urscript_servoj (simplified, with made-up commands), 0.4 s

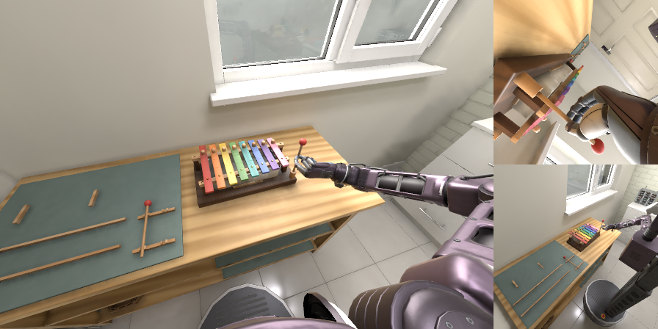R joints 90 80 -130 94 35 54 -54, 482 -288 141, 95 32 3, -32 95 0, 4, tips 13 30 104, 20 47 105, 6 46 105, -8 35 48, -18 34 44. Torso joints 609. Base. Head -13 47. Camera 128 -21 549, 66 -15 -73, -22 -97 0
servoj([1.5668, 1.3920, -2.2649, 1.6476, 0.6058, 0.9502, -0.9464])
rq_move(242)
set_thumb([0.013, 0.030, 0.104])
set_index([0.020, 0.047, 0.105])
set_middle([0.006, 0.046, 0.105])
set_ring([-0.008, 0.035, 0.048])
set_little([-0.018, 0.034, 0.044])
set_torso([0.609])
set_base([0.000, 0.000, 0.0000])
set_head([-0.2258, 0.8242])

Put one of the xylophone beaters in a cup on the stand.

rq_move(194)
set_thumb([0.013, 0.021, 0.104])
set_index([0.022, 0.057, 0.105])
set_middle([0.006, 0.057, 0.105])
set_ring([-0.008, 0.035, 0.050])
set_little([-0.018, 0.034, 0.045])
set_base([0.000, 0.000, 0.0001])
set_head([-0.2246, 0.8242])
